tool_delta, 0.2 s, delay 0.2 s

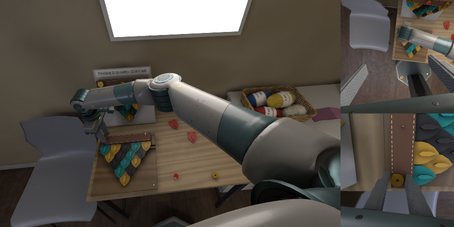R -324 696 428, 1 100 0, -4 0 -100, 34. L -361 78 376, 0 100 0, 93 0 37, 128. Base. Head -21 50. Camera 768, 0 77 64, 100 0 0

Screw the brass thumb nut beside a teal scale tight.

R500500500500500382500 L500500500500500500500 B500500500
